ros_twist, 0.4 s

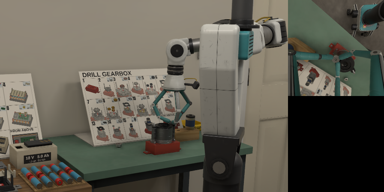R 252 -441 82, 0 0 -100, 54 84 1, 18, tips 0 -16 167, 13 8 166, -9 12 166. Base. Camera -153 1188 500, 30 -94 -18, -95 -31 4

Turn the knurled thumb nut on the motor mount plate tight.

twist: {linear: {x: 0.002, y: -0.001, z: 0.005}, angular: {x: 0.00, y: 0.00, z: 0.00}}
gripper: {position: 0.020}
thumb: {thumb_x: 0.000, thumb_y: -0.038, thumb_z: 0.018}
index: {index_x: 0.049, index_y: 0.009, index_z: 0.024}
middle: {middle_x: -0.022, middle_y: 0.055, middle_z: 0.030}
cmd_vel: {linear: {x: 0.000, y: 0.000}, angular: {z: 0.000}}
